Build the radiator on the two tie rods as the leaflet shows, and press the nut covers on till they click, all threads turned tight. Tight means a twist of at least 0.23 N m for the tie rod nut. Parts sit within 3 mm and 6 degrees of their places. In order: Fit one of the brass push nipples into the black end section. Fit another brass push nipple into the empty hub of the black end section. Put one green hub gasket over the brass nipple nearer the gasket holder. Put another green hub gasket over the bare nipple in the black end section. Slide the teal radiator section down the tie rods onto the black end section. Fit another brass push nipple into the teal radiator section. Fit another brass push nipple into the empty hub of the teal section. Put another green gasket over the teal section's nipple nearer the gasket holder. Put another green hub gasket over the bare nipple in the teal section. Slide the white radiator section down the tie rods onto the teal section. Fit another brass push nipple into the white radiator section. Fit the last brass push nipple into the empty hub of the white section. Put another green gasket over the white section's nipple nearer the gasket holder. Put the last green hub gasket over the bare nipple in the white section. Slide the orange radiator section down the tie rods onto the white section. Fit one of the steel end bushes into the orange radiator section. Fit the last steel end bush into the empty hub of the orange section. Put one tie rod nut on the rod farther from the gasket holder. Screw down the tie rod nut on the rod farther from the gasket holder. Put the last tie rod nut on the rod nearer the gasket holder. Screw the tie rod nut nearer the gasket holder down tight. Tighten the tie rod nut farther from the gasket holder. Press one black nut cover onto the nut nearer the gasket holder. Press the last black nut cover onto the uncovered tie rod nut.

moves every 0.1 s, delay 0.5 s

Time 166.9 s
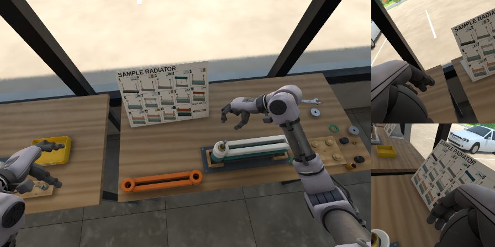C564 R541660329477594474421498561041t515518624i523574626m505574625r489540565l473538558e595638254 L401634280519598506530500405096t515512623i526395624m505394625r484394622l460398603e400635187 E483564

B496485500
B492473500
B489462499
B487453499
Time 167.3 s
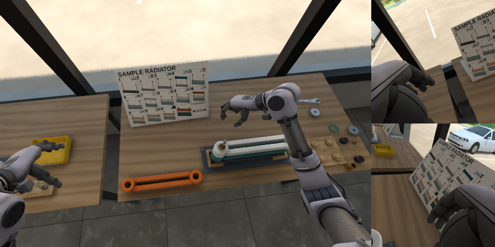C564 R541661331478594474421498561041t515519624i523575626m505574625r489540566l473537559e594638255 L401634280519598506530500405096t515512623i526395624m505394625r484394622l460398603e400635187 E483564

B485445500
B483438500
B482435500
B482434499
